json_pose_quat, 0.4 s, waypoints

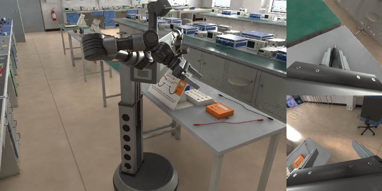R 413 -449 458, 82 8 -57, 6 -100 -6, 110. L 77 801 16, -5 74 -67, 100 6 0, 23. Base. Camera 526 -1457 838, -32 85 -42, 94 35 -1
{"right": {"position": [0.413, -0.449, 0.458], "rotation": [0.038, -0.887, -0.011, -0.460], "gripper": 0.110}, "left": {"position": [0.077, 0.801, 0.016], "rotation": [0.297, -0.626, -0.665, -0.278], "gripper": 0.023}, "base": [0.000, 0.000, 0.000]}

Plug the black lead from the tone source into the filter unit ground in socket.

{"left": {"position": [0.077, 0.801, 0.019], "gripper": 0.000}}
